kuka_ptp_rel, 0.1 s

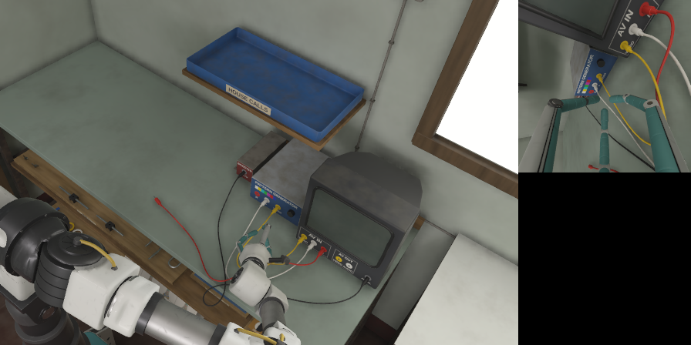R joints 63 80 -108 106 -77 -14 -12, 557 -294 87, 79 37 -49, -55 6 -83, 22, tips 0 -18 200, 15 9 199, -15 8 200. Torso joints 393. Base. Camera -183 -690 1283, 58 34 -74, 57 -81 8

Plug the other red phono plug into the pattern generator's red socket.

PTP_REL {A1 1.85, A2 -1.44, A3 -2.14, A4 1.14, A5 3.20, A6 0.91, A7 -5.54}
GRIP(22.3)
